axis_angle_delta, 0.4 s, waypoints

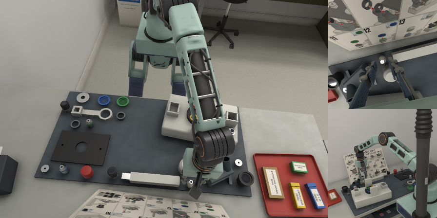R 658 170 76, 0 0 -100, 2 -100 0, 37. Base. Camera 862 56 767, -56 -1 -83, -9 99 5

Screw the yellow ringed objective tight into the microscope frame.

position: 0.0 0.0 -2.4; rotation: 0.15 -0.95 -0.26 0.1; gripper: 3.6
